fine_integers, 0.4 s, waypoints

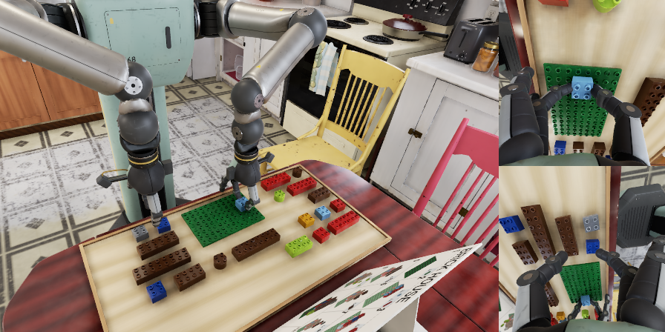R 493 -146 862, 0 -1 -100, -100 6 0, 43, tips 0 -32 145, 23 102 130, 0 30 147, -23 102 130. L 512 101 800, 0 1 -100, 100 2 0, 25, tips 0 22 144, 23 -78 145, 0 -20 146, -23 -78 145. Base. Camera 1050 -279 1411, -65 47 -60, 55 83 7
49297,-14641,86250,21492,-22840,63,4348,0,-3162,14469,2303,10192,12986,0,2956,14683,-2303,10194,12984,51237,10119,80004,-21918,-22414,-180,2480,0,2221,14416,2303,-7808,14520,0,-2028,14586,-2303,-7808,14519,0,0,0

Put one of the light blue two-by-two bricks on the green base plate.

49306,-14646,86228,21491,-22837,59,4352,0,-3175,14474,2303,10341,12925,0,2871,14652,-2303,10342,12924,51180,10126,78813,-21917,-22412,-175,1019,0,-127,13376,2303,-7878,14465,0,1545,12726,-2303,-7878,14465,1,13,3
